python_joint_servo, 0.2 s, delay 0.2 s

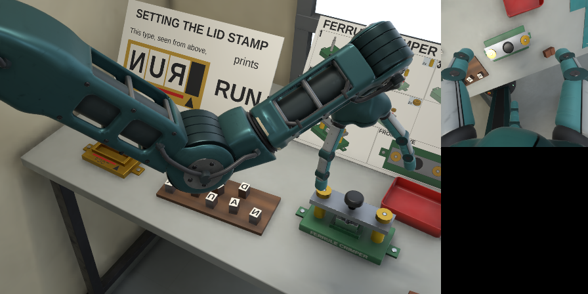R joints 42 37 86 38 -106 109, 498 -302 232, 6 -14 -99, -74 -67 5, 148, tips 0 -84 153, 73 42 153, -73 42 153. Torso joints 769. Camera -122 -456 779, 62 43 -66, 56 -83 -1
arm.servo_j([0.734, 0.648, 1.493, 0.664, -1.858, 1.898])
arm.gripper.move(0.148)
arm.move_thumb(0.000, -0.084, 0.153)
arm.move_index(0.073, 0.042, 0.153)
arm.move_middle(-0.073, 0.042, 0.153)
torso.move(0.769)

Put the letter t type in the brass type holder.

arm.servo_j([0.734, 0.648, 1.492, 0.664, -1.857, 1.898])
arm.gripper.move(0.106)
arm.move_thumb(0.000, -0.057, 0.160)
arm.move_index(0.053, 0.031, 0.158)
arm.move_middle(-0.053, 0.031, 0.158)
